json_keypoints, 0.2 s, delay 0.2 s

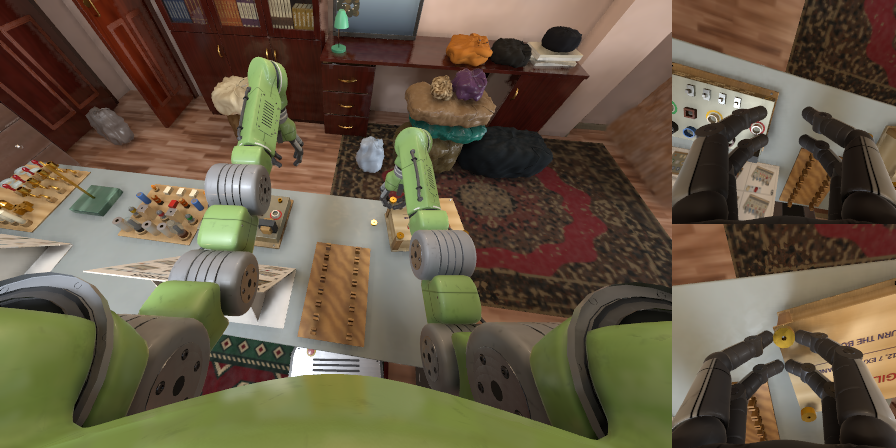R 589 -193 113, 0 0 -100, -20 -98 0, 22, tips 18 -19 147, 18 19 147, -18 8 143, -18 -8 143. L 682 176 222, 0 0 -100, 13 -99 0, 38, tips 19 27 147, 18 -27 147, -18 -27 146, -18 27 146. Base. Camera 104 1 754, 52 1 -85, 2 -100 0
{"right": {"points": [589.2, -192.8, 232.8, 592.9, -172.7, 112.7, 584.4, -213.8, 112.9], "thumb": [18.5, -18.7, 147.0], "index": [18.4, 19.3, 147.4], "middle": [-18.4, 7.9, 143.4], "ring": [-18.4, -8.2, 143.0]}, "left": {"points": [682.7, 176.4, 342.5, 686.2, 147.1, 222.6, 678.7, 204.7, 222.3], "thumb": [18.6, 27.2, 146.9], "index": [18.4, -26.8, 146.6], "middle": [-18.4, -26.5, 146.3], "ring": [-18.4, 26.6, 146.4]}, "base": [0.0, 0.0, 0.000]}

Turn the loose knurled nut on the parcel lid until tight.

{"right": {"points": [591.8, -207.0, 237.1, 577.9, -185.0, 117.2, 605.9, -228.7, 117.1], "thumb": [18.5, -23.9, 147.0], "index": [18.4, 24.5, 147.0], "middle": [-18.4, 21.2, 145.8], "ring": [-18.4, -20.9, 145.5]}, "left": {"points": [682.4, 176.6, 342.5, 686.0, 147.2, 222.7, 678.4, 204.8, 222.4], "thumb": [18.7, 27.5, 146.7], "index": [18.4, -27.4, 146.8], "middle": [-18.4, -26.3, 146.4], "ring": [-18.4, 25.9, 146.5]}, "base": [-0.1, 0.0, 0.000]}
